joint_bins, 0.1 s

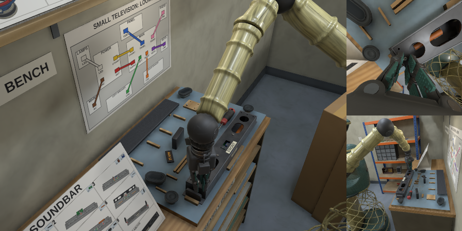R joints 126 12 48 105 123 55 140, 676 59 88, 0 0 -100, -95 -32 0, 15. Torso joints 569. Base. Camera 631 727 897, 15 -77 -62, -98 -18 -1

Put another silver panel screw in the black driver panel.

124 132 134 130 121 133 90 34 128 128 128 128
